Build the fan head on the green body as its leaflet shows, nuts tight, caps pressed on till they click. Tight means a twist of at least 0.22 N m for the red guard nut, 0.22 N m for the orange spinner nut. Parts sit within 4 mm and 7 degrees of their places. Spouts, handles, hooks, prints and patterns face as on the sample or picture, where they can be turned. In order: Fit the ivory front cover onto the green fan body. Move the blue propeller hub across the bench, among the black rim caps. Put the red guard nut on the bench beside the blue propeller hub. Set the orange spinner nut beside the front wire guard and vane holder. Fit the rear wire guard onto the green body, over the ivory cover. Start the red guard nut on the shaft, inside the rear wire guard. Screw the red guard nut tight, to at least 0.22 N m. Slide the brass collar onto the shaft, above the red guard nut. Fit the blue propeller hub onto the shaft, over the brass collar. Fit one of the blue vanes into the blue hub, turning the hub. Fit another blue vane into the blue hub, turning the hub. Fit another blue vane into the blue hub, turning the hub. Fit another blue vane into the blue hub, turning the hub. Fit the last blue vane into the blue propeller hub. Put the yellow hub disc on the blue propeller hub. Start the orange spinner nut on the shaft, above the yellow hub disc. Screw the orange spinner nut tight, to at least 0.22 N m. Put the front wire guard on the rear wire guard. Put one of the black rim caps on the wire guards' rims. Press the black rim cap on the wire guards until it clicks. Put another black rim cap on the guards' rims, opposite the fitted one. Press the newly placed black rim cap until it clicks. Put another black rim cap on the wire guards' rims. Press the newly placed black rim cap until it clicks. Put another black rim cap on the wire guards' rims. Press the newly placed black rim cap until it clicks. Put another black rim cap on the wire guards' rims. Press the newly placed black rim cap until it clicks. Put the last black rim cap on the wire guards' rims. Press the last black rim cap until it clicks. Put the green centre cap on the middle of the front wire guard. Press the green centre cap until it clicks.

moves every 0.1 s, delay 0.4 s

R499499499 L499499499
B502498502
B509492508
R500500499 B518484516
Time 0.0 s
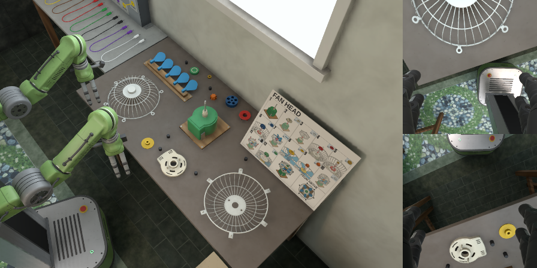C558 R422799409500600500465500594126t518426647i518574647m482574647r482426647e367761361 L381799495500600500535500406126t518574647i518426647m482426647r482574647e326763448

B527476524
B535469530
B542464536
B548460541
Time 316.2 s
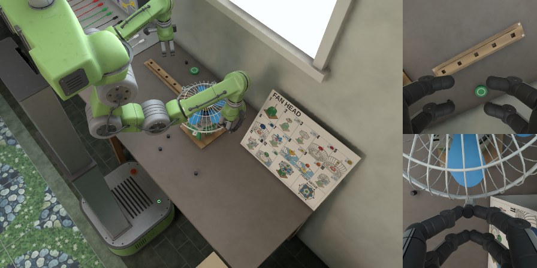C558 R532794442499600496576503565009t518486647i518511646m482505644r482494644e461748420 L463786540500600500480500598036t519526630i518474631m482474631r482526631e399741501

R499499500
R499499500m500489494
Rr500511494
Ri500480491m500490494
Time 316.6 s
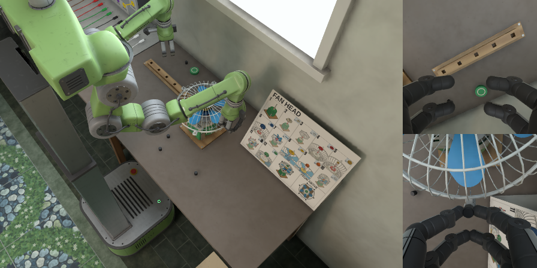C558 R532793442499600496576503565009t518486646i518511646m482505644r482494644e461747420 L463786540500600500480500598036t519526630i518474631m482474631r482526631e399741501

Rt500511496i500485494m500493496r500507496
Rt500504499i500495498m500500499r500500499
Rt500499500i500501500m500504500r500496500
Rm500505500r500495500
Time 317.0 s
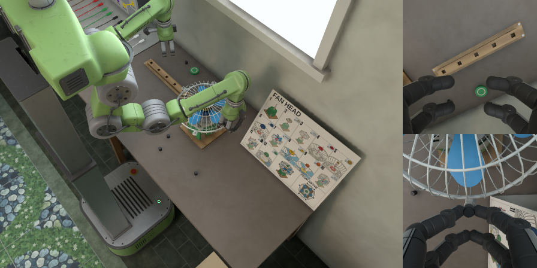C558 R532793442499600496576503565009t519487646i518512646m482505644r482494644e461747420 L463786540500600500480500598036t519526630i518474631m482474631r482526631e399741501

Rt500498500i500502500r500495501
Ri500502500m500503501
Rt500497500i500504500m500503501r500497501
Ri500504500m500504501r500496501
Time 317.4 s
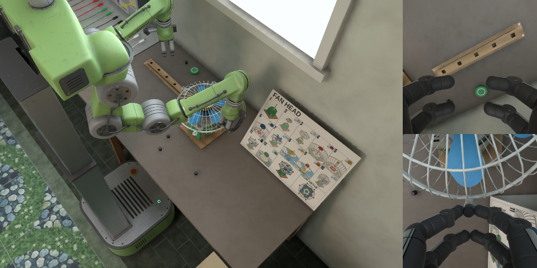C558 R532793442499600496576503565013t519485647i518513647m482509643r482491643e461747420 L463786540500600500480500598036t519526630i518474631m482474631r482526631e399741501

Rt500499500m500506502r500495502
Rm500506502r500495502
hold
R498496498499500500500
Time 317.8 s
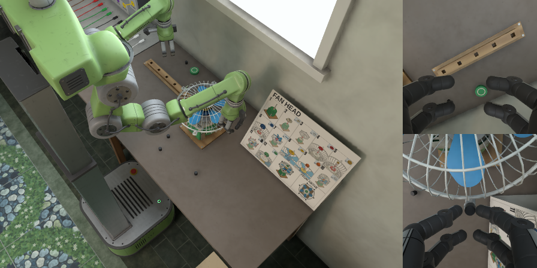C558 R532793442499600496576503565019t519482647i518517647m482513644r482487644e461747420 L464786540500600500480500598036t519526630i518474631m482474631r482526631e399741501

R498493497
R498494498r500499500
hold
hold
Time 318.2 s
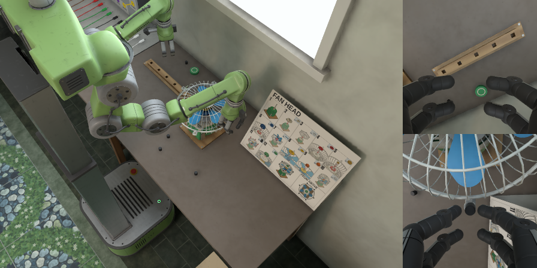C558 R532793442499600495576504565020t519482647i518518647m482518646r482482646e461747420 L463786540500600500480500598036t519526630i518474631m482474631r482526631e399741501

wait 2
Rt499503500i500497500m500498500r500502500
Rt499505500i500494500m500496500r500504500
Rt500505500r500504500
Rt500505500i500494500m500496500r500504500
Rt500505500i500494500m500496500r500504500
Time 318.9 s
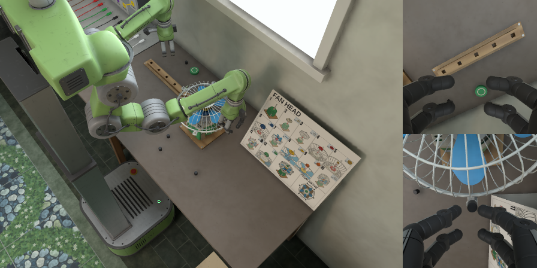C558 R532792441499600495576504565020t519482647i518518647m482518646r482481646e461746420 L463786540500600500480500598036t519526630i518474631m482474631r482526631e399741501

Rt500505500i500494500m500496500r500504500
Rt500505500i500499499m500496500r500505500
Rt500505500m500496500r500505500
Ri500500499m500496500r500505500
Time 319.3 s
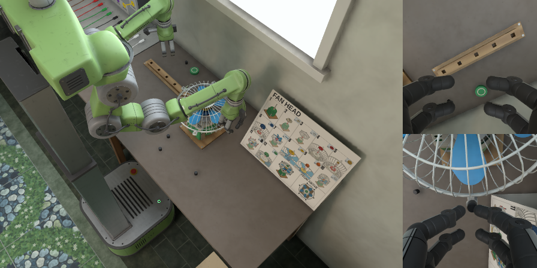C558 R532792441499600495576504565007t518489647i518512647m482514646r482486646e461746420 L463786540500600500480500598036t519526630i518474631m482474631r482526631e399741501

R499500501m500496500r500505500
R501502502m500496500r500504500
R500505500t500503498i500495498m500497498r500504498
R499507498t500507497i500490496m500492496r500508496
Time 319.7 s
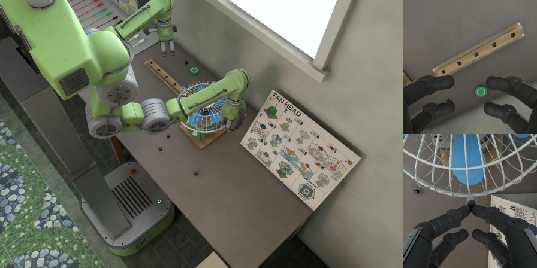C558 R532792441499600495576504565000t518495647i518511647m482509646r482491647e461746420 L463786540500600500480500598036t519526630i518474631m482474631r482526631e399741501

R497510496
R497512495i500489496r500508496
R497513495499500500500t500507497i500488496m500491496r500509496
R498514496t500508496i500486495m500489495r500510495
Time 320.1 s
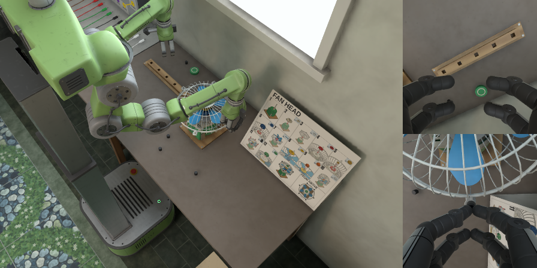C558 R532792442499600495576504565000t518496646i518511647m482507646r482494647e462747420 L463786540500600500480500598036t519526630i518474631m482474631r482526631e399741501

R499514497t500509496i500485495m500488495r500511495
R499513497
hold
Rt500507498i500486496m500491496r500509496
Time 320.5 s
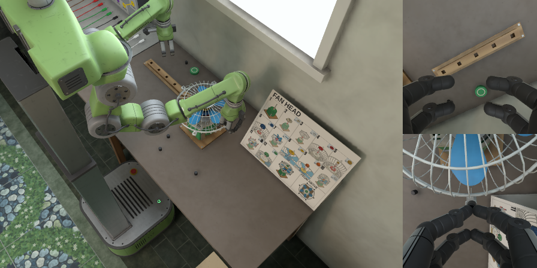C558 R532793441500600496576503565000t518497646i518512646m482507646r482495646e461748420 L463786540500600500480500598036t519526630i518474631m482474631r482526631e399741501

hold
Rt500506498i500489497m500493497r500507497
R499516496
R499513497
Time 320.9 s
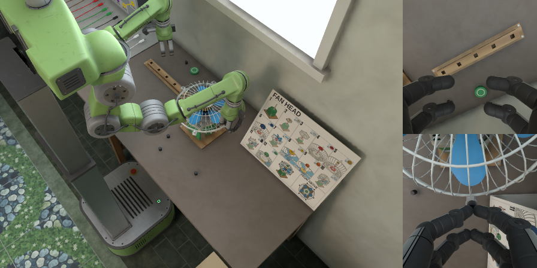C558 R532793441501600497576502565000t519497646i518512646m482506646r482495646e461748420 L462786540500600500480500598036t519526630i518474631m482474631r482526631e399741501

R499509498
R500505500
R501501501
R501498501
R500495501
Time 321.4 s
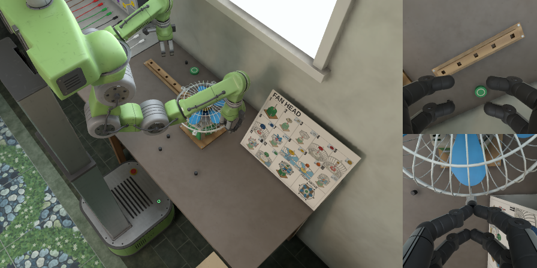C558 R532792441500600497576502565000t519497646i518512646m482506646r482494646e461747420 L463786540500600500480500598036t519526630i518474631m482474631r482526631e399741501

hold
Rt500506497i500492496r500508496
Rt500506497i500490496m500491496r500509496
Rt500507496i500489495m500490495r500511495
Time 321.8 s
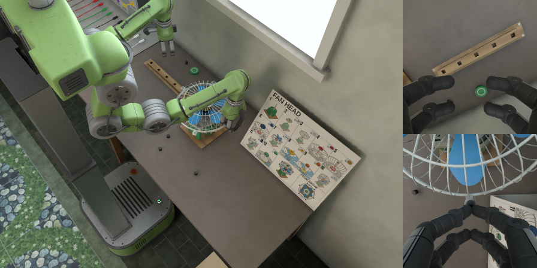C558 R532792442499600495576504565000t519496647i518509646m482506646r482494646e462746420 L464786540500600500480500598036t519526630i518474631m482474631r482526631e399741501

R499497499
R499489500t500501498i500494497m500495497r500505497
R499480503500499500500t500490500i500505499m500507500r500493499
R500472513500493499500t500484501i500512501m500514501r500485501
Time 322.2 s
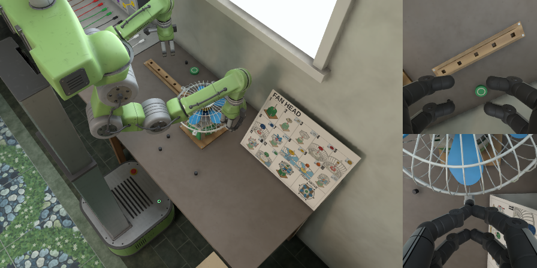C558 R532791442499600495576504565000t519497646i518509646m482506646r482495646e462746420 L463785540500600500480500598036t519526630i518474631m482474631r482526631e399741501

R500470526501487499500t500485501i500513501m500514501r500486501
R498473540502481499500m500509501
R494480549502477499500r500496500
R491485553502476498500i500501500
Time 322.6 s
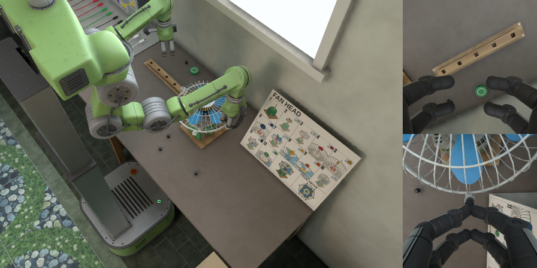C558 R533786443500600495575504566003t519491646i518510645m482509645r482492645e463742421 L464785540500600500480500598036t519526630i518474631m482474631r482526631e399741501

R489489555502476498500
R486494555502475497500
R484498554502475497500
R482503553502475497500
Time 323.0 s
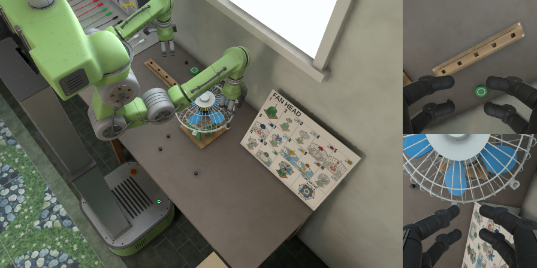C558 R532776460503600497553501585026t519479647i518521646m482520647r482480646e466737428 L463786540500600500480500598036t519526630i518474631m482474631r482526631e399741501

R483507553502476496500
R482514552502476496500
R482519550502476496500e497508521
R482526548501477496500
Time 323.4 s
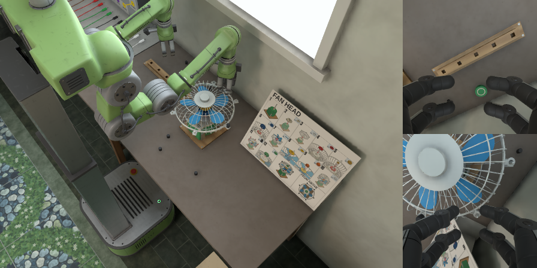C558 R527774483507600500521499598026t519479647i518521646m482521647r482479646e467737436 L463786540500600500480500598036t519526630i518474631m482474631r482526631e399741501

R483532545501478496500
R484540540501480496500
R487546536501482496500
R490552530501484496500
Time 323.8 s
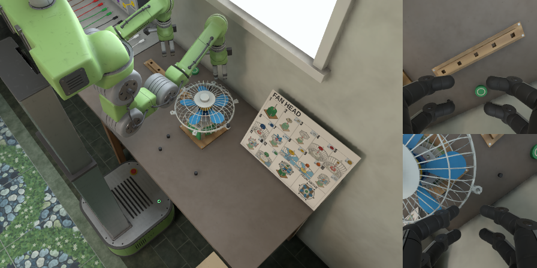C558 R520780505511599504486497599026t519479647i518521646m482521647r482479646e466740445 L463786540500600500480500598036t519526630i518474631m482474631r482526631e399741501

R494555525501487497500
R498556518501491498500
R502552512502494498500
R503540506
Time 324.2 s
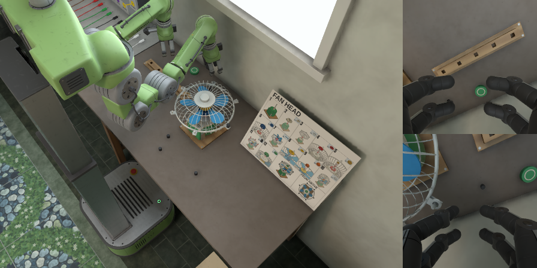C558 R514797522515599507460500591026t519479647i518521646m482521647r482479646e465746453 L463786540500600500480500598036t519526630i518474631m482474631r482526631e399741501

R503526501
R502512499
R501505498
hold
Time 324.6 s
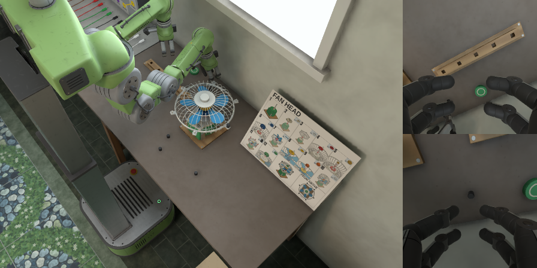C558 R514819529516598509448501586026t519479647i518521646m482521647r482479646e465750457 L463786540500600500480500598036t519526630i518474631m482474631r482526631e399741501

R500500498500500500500
R500501499e502493502
R501508500
R503516501
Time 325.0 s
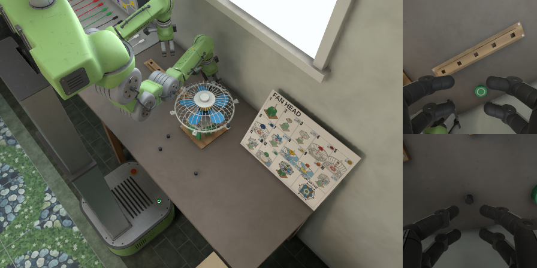C558 R515824530517598510448500586026t519479647i518521646m482521647r482479646e466751457 L463786540500600500480500598036t519526630i518474631m482474631r482526631e399741501

R503524500
R504522501
R503518500
R502512500
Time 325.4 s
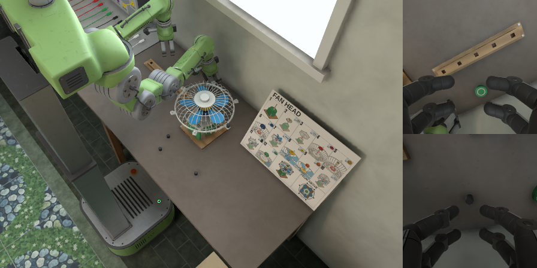C558 R515826530516598510448500586026t519479647i518521646m482521647r482479646e467749458 L463786540500600500480500598036t519526630i518474631m482474631r482526631e399741501

R500506500
hold
hold
hold
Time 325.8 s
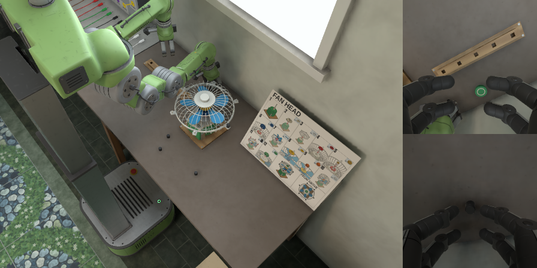C558 R517835531516598510448500586026t519479647i518521646m482521647r482479646e469749461 L463786540500600500480500598036t519526630i518474631m482474631r482526631e399741501

hold
hold
R500500498
hold
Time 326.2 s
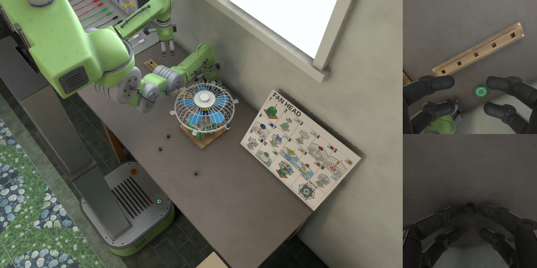C558 R517836531517598510448500586026t519479647i518521646m482521647r482479646e469749462 L463786540500600500480500598036t519526630i518474631m482474631r482526631e399741501

R500500498
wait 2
Rt500505500i500495500m500495500r500505500
Rt500510500i500489500r500510500
Rt500505500m500495500r500505500
Rt500505500i500495500m500495500r500505500
Rt500501500i500501500m500495500r500504500
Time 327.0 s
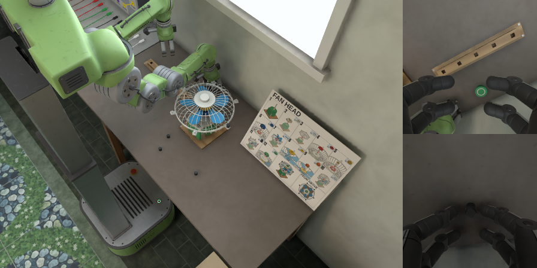C558 R517836531517598510448500586026t519479647i518521646m482520647r482479646e469749461 L463786540500600500480500598036t519526630i518474631m482474631r482526631e399741501

Rt500504498i500495498m500496498r500504498
Rt500509496i500487494m500490495r500510495
Rt500513494i500479491m500485492r500516492
Rt500513494i500479490m500486493r500514493
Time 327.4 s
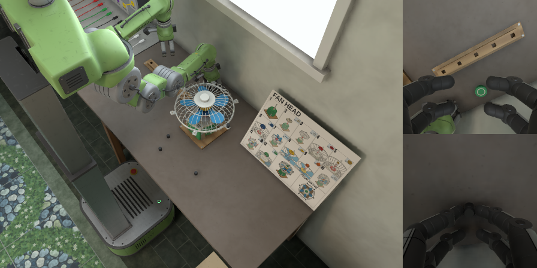C558 R517836531516598510448500586012t519485647i518514647m482514647r482487647e469749461 L463786540500600500480500598036t519526630i518474631m482474631r482526631e399741501

Rt500513494i500480491m500489495r500511495
hold
hold
R499495499
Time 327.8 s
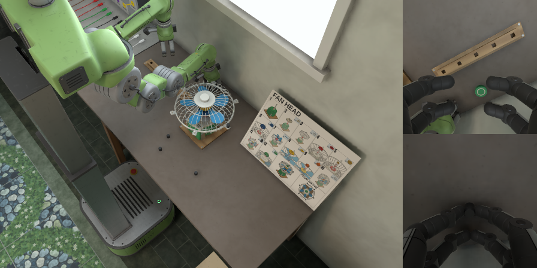C558 R517836530516598510448500586009t519487646i518512646m482507643r482495643e469749461 L463786540500600500480500598036t519526630i518474631m482474631r482526631e399741501

R498490498
R498482497
R499475495499498500500
R500462493499494499500
R500451491499491499500
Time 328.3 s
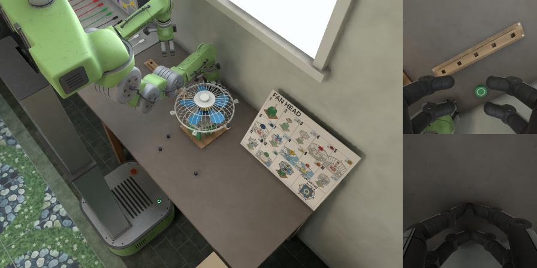C558 R517835530517598510448500586009t519487646i518512646m482506643r482495643e469749461 L463786540500600500480500598036t519526630i518474631m482474631r482526631e399741501

R500444489499487500500
R500442487498483501500
R499444484498478501500
R499448480499475501500
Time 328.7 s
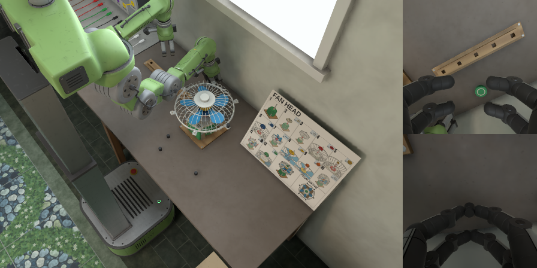C558 R517820528517598510442501582009t519487646i518512646m482506643r482495643e466749456 L463786540500600500480500598036t519526630i518474631m482474631r482526631e399741501

R500457474501472501500
R502465469501471501500
R503477468501476502500
R504486472501483501500
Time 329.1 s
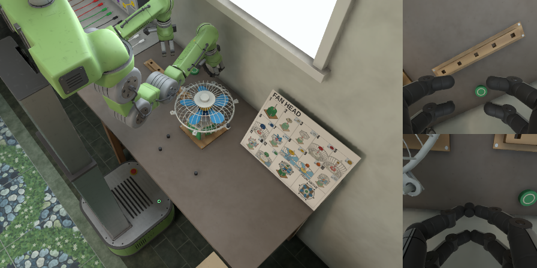C558 R516798522513598514421502562009t519487646i518512646m482506643r482495643e465745450 L463786540500600500480500598036t519526630i518474631m482474631r482526631e399741501

R503498482501491501500
R501504492
R500505497
R499502499
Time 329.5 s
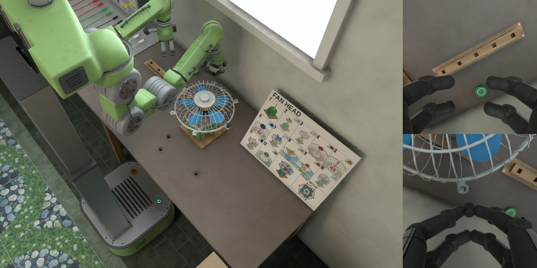C558 R517787510506598519406499533009t519487646i518512646m482506643r482495643e465743441 L463786540500600500480500598036t519526630i518474631m482474631r482526631e399741501

hold
hold
hold
hold
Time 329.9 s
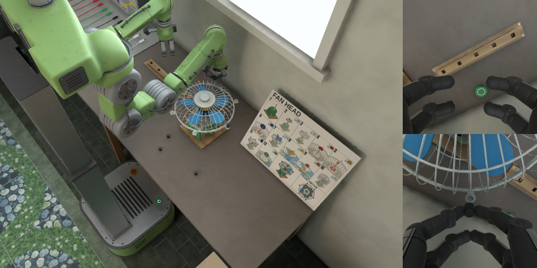C558 R518789508505598520405498530009t519487646i518512646m482506643r482495643e464744439 L463786540500600500480500598036t519526630i518474631m482474631r482526631e399741501

R496499499500500499500
R493499499500500497500
R494499499
hold
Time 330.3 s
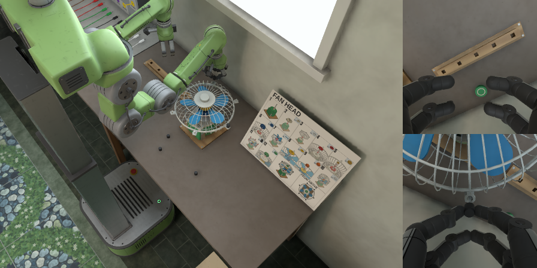C558 R518789508505598520405498530009t519487646i518512646m482506643r482495643e464744439 L463786540500600500480500598036t519526630i518474631m482474631r482526631e399741501

hold
hold
R499500499
R499502499
